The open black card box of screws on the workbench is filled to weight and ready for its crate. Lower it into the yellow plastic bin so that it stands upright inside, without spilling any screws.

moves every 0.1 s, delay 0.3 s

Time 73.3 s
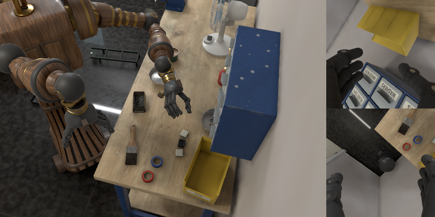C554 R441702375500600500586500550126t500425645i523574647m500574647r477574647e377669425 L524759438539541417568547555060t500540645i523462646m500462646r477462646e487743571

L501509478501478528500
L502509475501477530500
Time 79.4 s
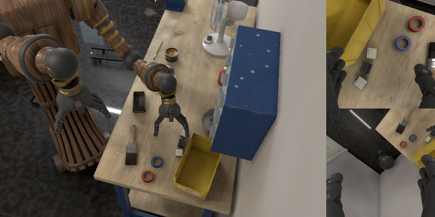C554 R441681375500600500586500550126t500425645i523574647m500574647r477574647e377648425 L511772422511590458401509492121t500570646i523431647m500431647r477431647e465754511

L481507537499476502500
L481508537498476502500
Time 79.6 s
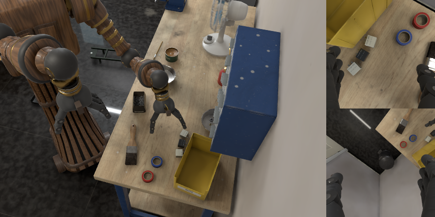C554 R441681375500600500586500550126t500425645i523574647m500574647r477574647e377648425 L507774430518590460404507473126t500573646i523426647m500427647r477427647e462758520

L481508537498475502500
L481507537499475503500
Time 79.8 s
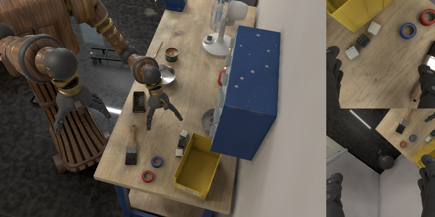C554 R441681375500600500586500550126t500425645i523574647m500574647r477574647e377648425 L503775438524590462410506456126t500575645i523426647m500426647r477426647e459761528

L481507536499476503500
R500500500 L481508536499476502500
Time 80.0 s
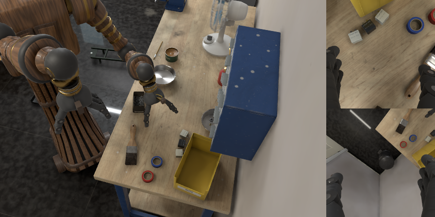C554 R441681375500600500586500550126t500425645i523574647m500574647r477574647e377648425 L499777446530589466420504440126t500575645i523426647m500426647r477426647e456763536

L481507536498476502500
L481506537499476502500
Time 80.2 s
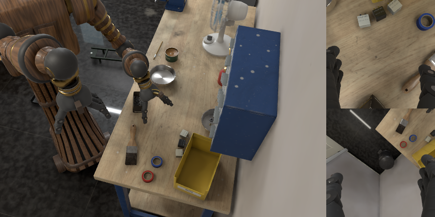C554 R441681375500600500586500550126t500425645i523574647m500574647r477574647e377648425 L495779454534589471432501426126t500576645i523426647m500426647r477426647e453765543

L481506537499476502500
L481505536499476502500
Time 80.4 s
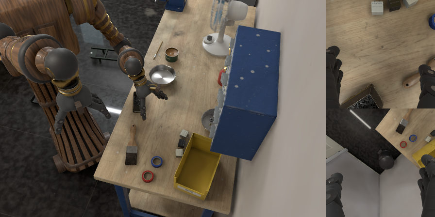C554 R441681375500600500586500550126t500425645i523574647m500574647r477574647e377648425 L491780462537590476447499415126t500576645i523426647m500426647r477426647e449766549

L482504535500477502500
L483504531500479501500
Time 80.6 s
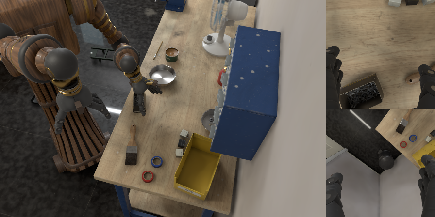C554 R441681375500600500586500550126t500425645i523574647m500574647r477574647e377648425 L487782471540590482463498407126t500576645i523426647m500426647r477426647e445766555

L487503523500484501500
L492501515500489501500
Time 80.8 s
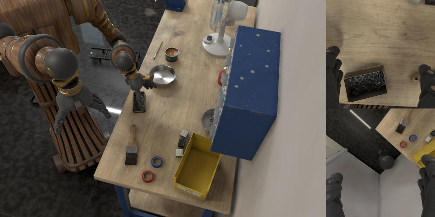C554 R441681375500600500586500550126t500425645i523574647m500574647r477574647e377648425 L482783479541590488481496402126t500576645i523426647m500426647r477426647e441766560

L497501508
hold
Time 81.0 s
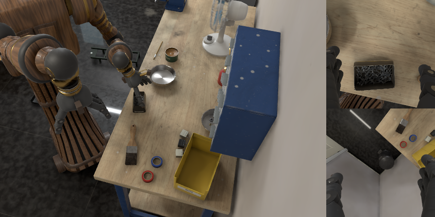C554 R441681375500600500586500550126t500425645i523574647m500574647r477574647e377648425 L479784485542591494496496400126t500576645i523426647m500426647r477426647e437766564

hold
hold
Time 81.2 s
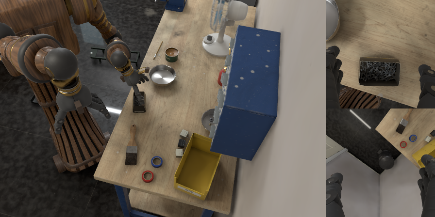C554 R441681375500600500586500550126t500425645i523574647m500574647r477574647e377648425 L477784488542591497502496400126t500576645i523426647m500426647r477426647e435766566

L497506498
L494515497500499500500
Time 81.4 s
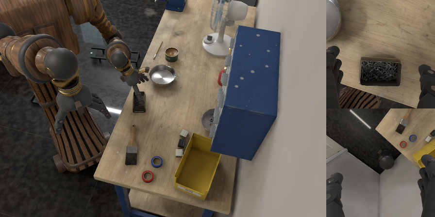C554 R442681375500600500586500550126t500425645i523574647m500574647r477574647e377648425 L477784488542591497502496400126t500576645i523426647m500426647r477426647e435765566

L492524496500499501500
L491530496
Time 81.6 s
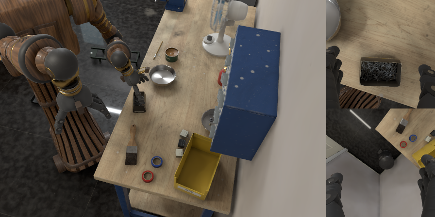C554 R442681375500600500586500550126t500425645i523574647m500574647r477574647e377648425 L477784488542591497502496400126t500576645i523426647m500426647r477426647e435765566

L492529497
L493524499
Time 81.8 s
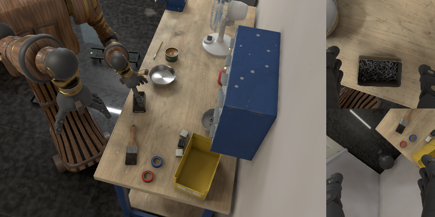C554 R442681375500600500586500550126t500425645i523574647m500574647r477574647e377648425 L476789487541591498503496400126t500576645i523426647m500426647r477426647e430767565

L495517500
L497512500
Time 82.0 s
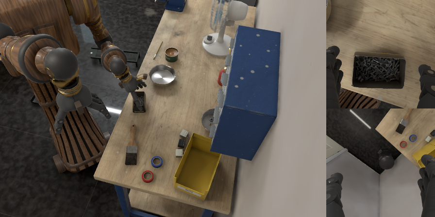C554 R441681375500600500586500550126t500425645i523574647m500574647r477574647e377648425 L474796486541591498503496400126t500576645i523426647m500426647r477426647e422769564

hold
L499502500
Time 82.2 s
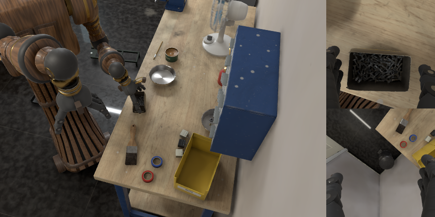C554 R441681375500600500586500550126t500425645i523574647m500574647r477574647e377648425 L473801486541591498503496400126t500576645i523426647m500426647r477426647e416769563

hold
Lt500495500i500505500m500505500r500505500
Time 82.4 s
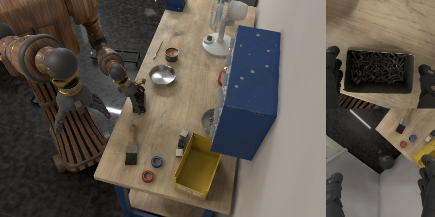C554 R441681375500600500586500550126t500425645i523574647m500574647r477574647e377648425 L472803486541591498503496400126t500576645i523426647m500426647r477426647e414769563

hold
Lt500495500
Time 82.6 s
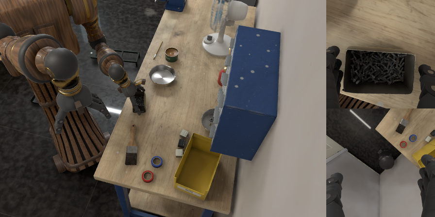C554 R441681375500600500586500550126t500425645i523574647m500574647r477574647e377648425 L472803486541591498503496400126t500576645i523426647m500426647r477426647e413769563

Lt500496499i500503499m500503499r500503499
Lt500496500i500504500m500504500r500504500
Li500504500m500504500r500504500
Lt500497500i500505500m500505500r500505500
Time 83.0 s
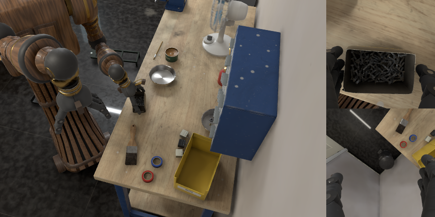C554 R441681375500600500586500550126t500425645i523574647m500574647r477574647e377648425 L472803486541591498503496400119t500569645i523432647m500432647r477432647e413769563

Lt500497500m500499500r500499500
Lt500497500i500504500m500499500r500499500
Lt500497500i500504500
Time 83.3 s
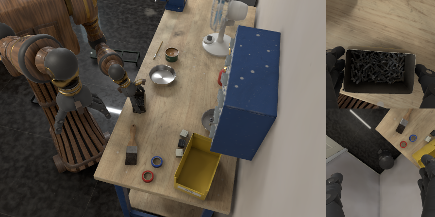C554 R441681375500600500586500550126t500425645i523574647m500574647r477574647e377648425 L472803486541591498503496400115t500567645i523434647m500434647r477434647e413769563

Lt500497500i500504500
Li500499500
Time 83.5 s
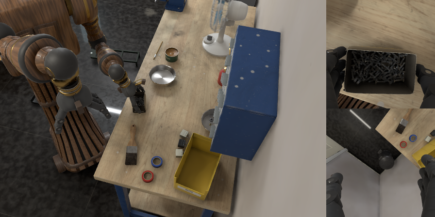C554 R441681375500600500586500550126t500425645i523574647m500574647r477574647e377648425 L472803486541591497503496400113t500565645i523438647m500434647r477434647e413769563

Lt500498500i500499500
Lt500498500
hold
Lt500502500
Lt500493501i500505501m500505501r500505501
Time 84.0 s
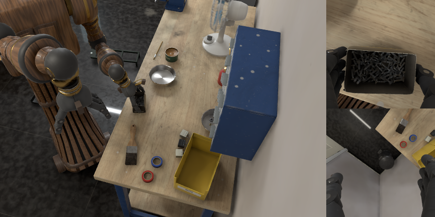C554 R441681375500600500586500550126t500425645i523574647m500574647r477574647e377648425 L472803486541591497503496400110t500562645i523438647m500434647r477433647e413769563

Lt500483502i500510501m500510502r500511502
Lt500474502i500514502m500514503r500515503
Lt500476501
Lt500476500i500513501m500513502r500513502
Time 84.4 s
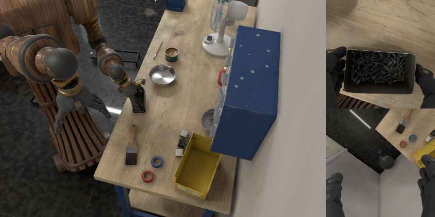C554 R441681375500600500586500550126t500425645i523574647m500574647r477574647e377648425 L472803486541591498503496400108t500561645i523439647m500435647r477435647e413769563

Li500513501
Lt500477500
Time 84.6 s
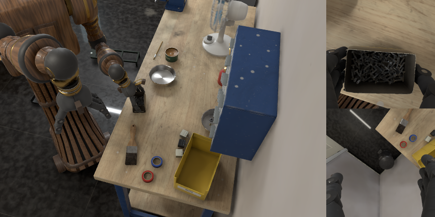C554 R441681375500600500586500550126t500425645i523574647m500574647r477574647e377648425 L472803486541591497503496400105t500559646i523441647m500437647r477436647e413769563

Lr500513502
hold
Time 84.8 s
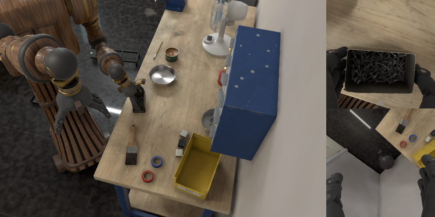C554 R441681375500600500586500550126t500425645i523574647m500574647r477574647e377648425 L472803486541591497503495400103t500558646i523441647m500437648r477437647e413769564

L501496500
L501489499
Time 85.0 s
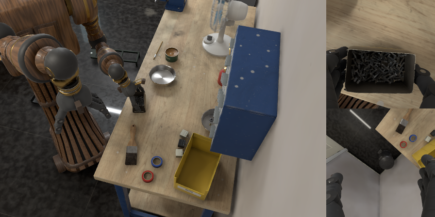C554 R441681375500600500586500550126t500425645i523574647m500574647r477574647e377648425 L472803486541591496503495400103t500558646i523441647m500437648r477437647e413769564

L504478494501501500500
L508469485501504500500
L514465474500507500500
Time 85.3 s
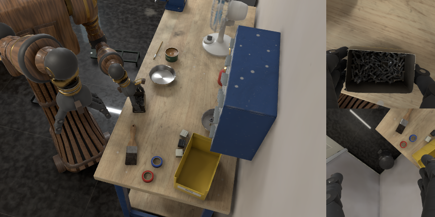C554 R441681375500600500586500550126t500425645i523574647m500574647r477574647e377648425 L472802486541591497503495400102t500558646i523442647m500438648r477437647e414769564

L520469465500509500500
L524475459500511500500
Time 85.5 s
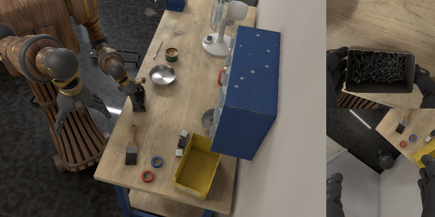C554 R442681375500600500586500550126t500425645i523574647m500574647r477574647e377648425 L473799485540591497503496400102t500558646i523442647m500438648r477437647e416770562

L526478456500511500500
L525479456500510500500
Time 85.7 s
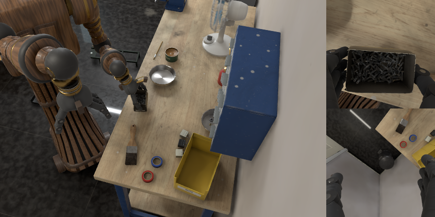C554 R441681375500600500586500550126t500425645i523574647m500574647r477574647e377648425 L476791480540591495497496400102t500558646i523442647m500438648r477437648e422771556

L524479457500510500500
L523478457499509499500
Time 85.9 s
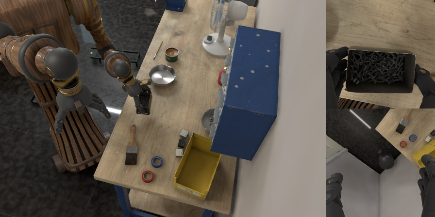C554 R442681375500600500586500550126t500425645i523574647m500574647r477574647e377648425 L481786471539592492489496401102t500558646i523442647m500438648r477437648e429772546

L523476457499508499500
L522474458499508500500
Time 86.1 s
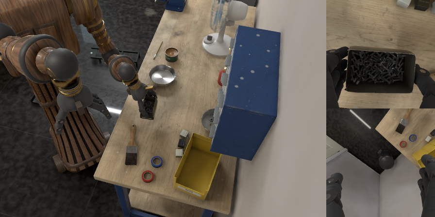C554 R442681375500600500586500550126t500425645i523574647m500574647r477574647e377648425 L487782461538592489482496402102t500558646i523442647m500438648r477437648e435771535

L522473458499508500500
L521471459500507500500
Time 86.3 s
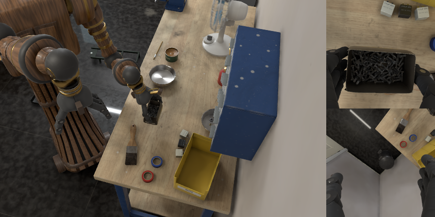C554 R442681375500600500586500550126t500425645i523574647m500574647r477574647e377648425 L493778451538592487475496403102t500558646i523442647m500438648r477437648e440770525

L519469460500507500500
L518466461499506499500
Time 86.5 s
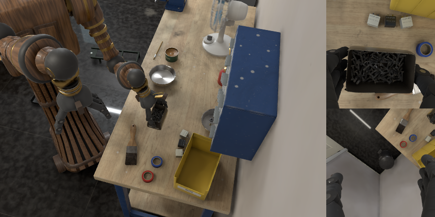C554 R442681375500600500586500550126t500425645i523574647m500574647r477574647e377648425 L498773442537592484469496405102t500558646i523442647m500438648r477437648e444766515

L517464462499506499500
L516462463499506500500
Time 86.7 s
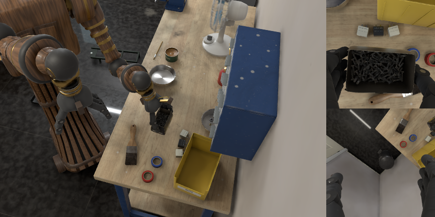C554 R442681375500600500586500550126t500425645i523574647m500574647r477574647e377648425 L503768432535592483464496407102t500558646i523442647m500438648r477437648e448762505

L515461464499505500500
L514459465499504500500
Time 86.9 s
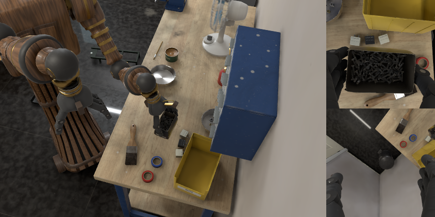C554 R442681374500600500586500550126t500425645i523574647m500574647r477574647e377648425 L507761423535592481459496409102t500558646i523442647m500438648r477437648e452756496

L513457466499504499500
L512455468499505499500
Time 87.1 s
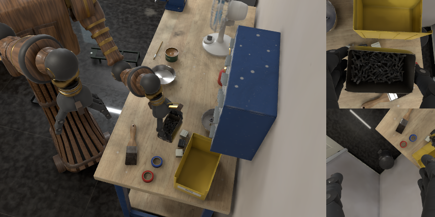C554 R442681374500600500586500550126t500425645i523574647m500574647r477574647e377648425 L511753415534592479455496411102t500558646i523442647m500438648r477437648e455748488

L510454470500504500500
L510453470500504500500
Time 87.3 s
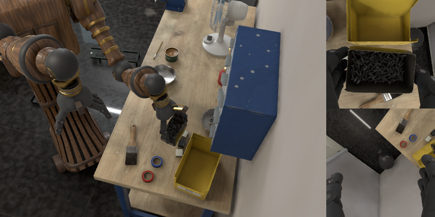C554 R442681374500600500586500550126t500425645i523574647m500574647r477574647e377648425 L515745407533592478452496412102t500558646i523442647m500438648r477437648e458740480

L509452471499504499500
L508454474499504499500
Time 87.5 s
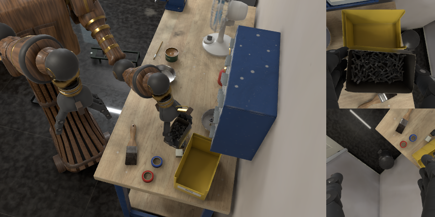C554 R442681374500600500586500550126t500425645i523574647m500574647r477574647e377648425 L518736399532592476449496414102t500558646i523442647m500438648r477437648e460730473

L507458477498503499500
L505466482498502499500
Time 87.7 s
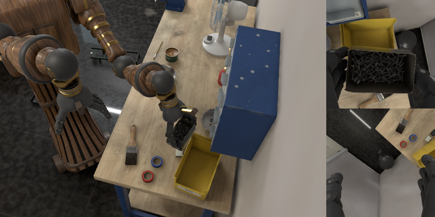C554 R442681374500600500586500550126t500425645i523574647m500574647r477574647e377648425 L520727392531592476446496416102t500558646i523442647m500438648r477437648e462719467

L502475488498502499500
L501484494
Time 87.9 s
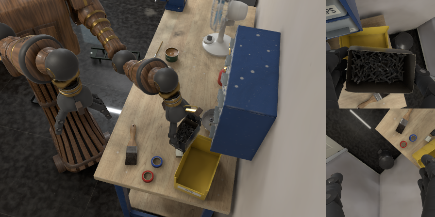C554 R442681374500600500586500550126t500425645i523574647m500574647r477574647e377648425 L523718386531592475444496417102t500558646i523442647m500438648r477437648e463706463

hold
L499496501
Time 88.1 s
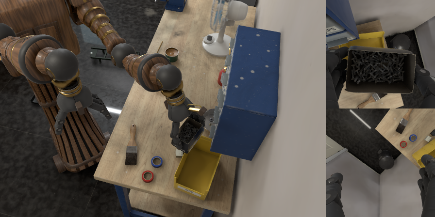C554 R442681374500600500586500550126t500425645i523574647m500574647r477574647e377648425 L524711382531592474443496418102t500558646i523442647m500438648r477437648e464696461

hold
hold
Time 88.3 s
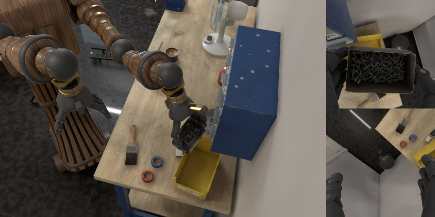C554 R442681374500600500586500550126t500425645i523574647m500574647r477574647e377648425 L524708380531591473442495419102t500558646i523442647m500438648r477437648e464692460

hold
L498496501
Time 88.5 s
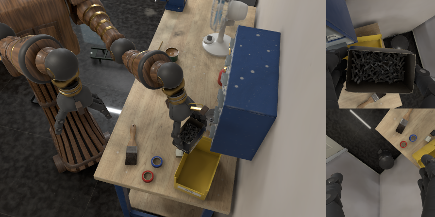C554 R442681375500600500586500550126t500425645i523574647m500574647r477574647e377648425 L525708380531591472442495419102t500558646i523442647m500438648r477437648e464692460

L497495502
hold
L498496502
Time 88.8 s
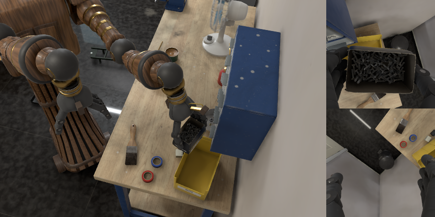C554 R442681374500600500586500550126t500425645i523574647m500574647r477574647e377648425 L525708380531591472442495419102t500558646i523442647m500438648r477437648e464692460

hold
hold
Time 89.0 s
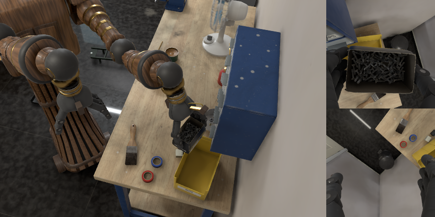C554 R442681374500600500586500550126t500425645i523574647m500574647r477574647e377648425 L524707380531591472442495419102t500558646i523442647m500438648r477437648e464692460

hold
R498500501e500501500 L499498501
R498504501e500505500 L499502501e500505500
R499510501e500510500 L498507502e500511500
R499515501e500515500 L498513502e500516500
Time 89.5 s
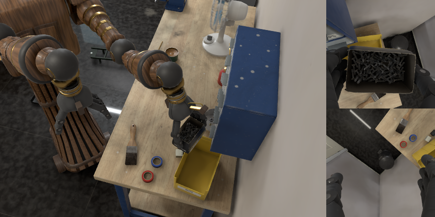C554 R442681374500600500586500550126t500425645i523574647m500574647r477574647e377648425 L524707380531591472442495419102t500558646i523442647m500438648r477437648e464692460

R499519501e499515502 L499517501e500519500
R499523501e499517502 L499521501e500522500
